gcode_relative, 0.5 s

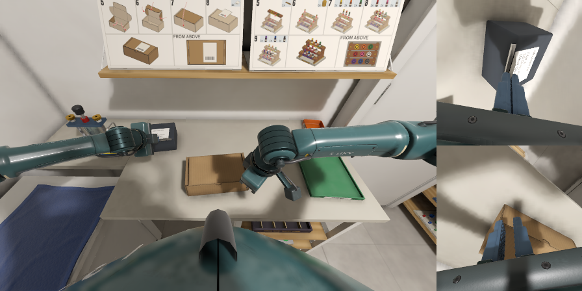R 368 -105 117, 22 2 -98, -73 67 -15, 14. L 574 247 97, 73 -7 -68, 68 10 72, 0. Base. Head 0 46. Camera 109 0 540, 70 0 -72, 0 -100 0

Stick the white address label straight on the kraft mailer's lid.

T2 G91 G1 X6.1 Y0.8 Z42.5 A0.0 B0.0 C0.0 S0.0
